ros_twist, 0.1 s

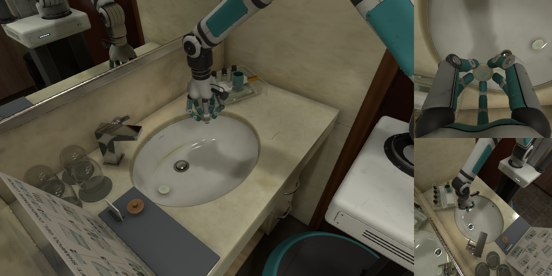R 635 33 863, -5 -2 -100, 88 47 -5, 39, tips 0 -28 146, 27 -9 146, 17 22 146, -16 22 146, -26 -9 147. Base. Camera 149 565 1416, 50 -54 -68, -76 -65 -4

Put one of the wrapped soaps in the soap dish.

twist: {linear: {x: 0.101, y: -0.165, z: 0.122}, angular: {x: 0.03, y: -0.05, z: 0.00}}
gripper: {position: 0.024}
thumb: {thumb_x: 0.000, thumb_y: 0.000, thumb_z: 0.000}
index: {index_x: 0.000, index_y: 0.000, index_z: 0.000}
middle: {middle_x: 0.000, middle_y: 0.000, middle_z: 0.000}
ring: {ring_x: 0.000, ring_y: 0.000, ring_z: 0.000}
little: {little_x: 0.000, little_y: 0.000, little_z: 0.000}
cmd_vel: {linear: {x: 0.000, y: 0.000}, angular: {z: 0.00}}
